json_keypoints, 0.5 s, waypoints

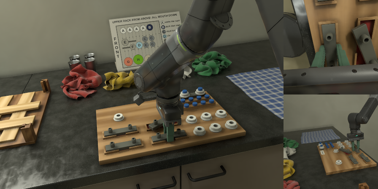R 508 286 893, 0 0 -100, 97 22 0, 25. Base. Camera -99 319 1375, 88 6 -48, 3 -100 -8
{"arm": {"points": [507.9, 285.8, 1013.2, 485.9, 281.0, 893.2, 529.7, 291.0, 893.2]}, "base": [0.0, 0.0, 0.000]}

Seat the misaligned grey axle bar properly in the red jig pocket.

{"arm": {"points": [510.0, 287.0, 1020.1, 482.0, 280.1, 900.2, 537.5, 293.3, 900.1]}}
